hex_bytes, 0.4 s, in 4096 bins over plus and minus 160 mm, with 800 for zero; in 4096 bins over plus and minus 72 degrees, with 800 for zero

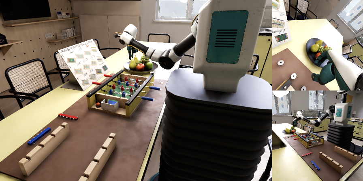R -39 360 1282, 0 100 0, 11 0 99, 34, tips 15 22 124, 24 71 125, 6 71 125, -10 40 67, -22 39 60. Base. Camera 1286, 0 45 90, 100 0 0

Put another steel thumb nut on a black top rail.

7FF809805800800800A4C8008008008008008008008008008008008008008008008405147FD
